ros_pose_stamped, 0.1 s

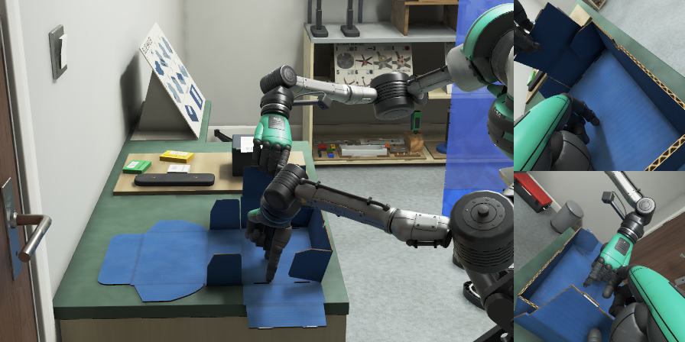R 542 -74 112, 16 15 -98, -4 99 14, 27, tips 16 18 107, 16 76 108, 7 43 74, -10 40 66, -22 39 60. L 556 92 17, 19 -1 -98, -2 100 -1, 49, tips 14 -1 124, 14 -86 125, 6 -44 72, -10 -41 64, -21 -39 58. Base. Camera 591 1396 682, -1 -94 -35, -100 1 -1
right_pose: {position: {x: 0.5419, y: -0.0737, z: 0.1117}, orientation: {x: -0.013, y: 0.994, z: 0.073, w: 0.083}}
right_gripper: {position: 0.0269}
right_thumb: {thumb_x: 0.0162, thumb_y: 0.0178, thumb_z: 0.1067}
right_index: {index_x: 0.0162, index_y: 0.0762, index_z: 0.1076}
right_middle: {middle_x: 0.0065, middle_y: 0.0432, middle_z: 0.0740}
right_ring: {ring_x: -0.0099, ring_y: 0.0400, ring_z: 0.0663}
right_little: {little_x: -0.0216, little_y: 0.0388, little_z: 0.0600}
left_pose: {position: {x: 0.5557, y: 0.0919, z: 0.0168}, orientation: {x: -0.009, y: 0.995, z: -0.005, w: 0.096}}
left_gripper: {position: 0.0487}
left_thumb: {thumb_x: 0.0137, thumb_y: -0.0012, thumb_z: 0.1241}
left_index: {index_x: 0.0140, index_y: -0.0863, index_z: 0.1255}
left_middle: {middle_x: 0.0062, middle_y: -0.0435, middle_z: 0.0724}
left_ring: {ring_x: -0.0100, ring_y: -0.0406, ring_z: 0.0644}
left_little: {little_x: -0.0214, little_y: -0.0392, little_z: 0.0584}
base: {forward: 0.0000, left: 0.0000, turn_left: 0.000}

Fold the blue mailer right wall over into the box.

right_pose: {position: {x: 0.5813, y: -0.0937, z: 0.1144}, orientation: {x: -0.013, y: 0.993, z: 0.066, w: 0.093}}
right_gripper: {position: 0.0270}
right_thumb: {thumb_x: 0.0158, thumb_y: 0.0182, thumb_z: 0.1066}
right_index: {index_x: 0.0157, index_y: 0.0762, index_z: 0.1078}
right_middle: {middle_x: 0.0055, middle_y: 0.0436, middle_z: 0.0742}
right_little: {little_x: -0.0216, little_y: 0.0389, little_z: 0.0595}
left_pose: {position: {x: 0.5557, y: 0.0940, z: -0.0054}, orientation: {x: -0.005, y: 0.996, z: -0.012, w: 0.087}}
left_gripper: {position: 0.0493}
left_thumb: {thumb_x: 0.0147, thumb_y: -0.0027, thumb_z: 0.1242}
left_index: {index_x: 0.0150, index_y: -0.0905, index_z: 0.1255}
left_middle: {middle_x: 0.0062, middle_y: -0.0435, middle_z: 0.0721}
left_ring: {ring_x: -0.0101, ring_y: -0.0406, ring_z: 0.0638}
left_little: {little_x: -0.0209, little_y: -0.0393, little_z: 0.0578}
base: {forward: -0.0001, left: 0.0000, turn_left: 0.000}
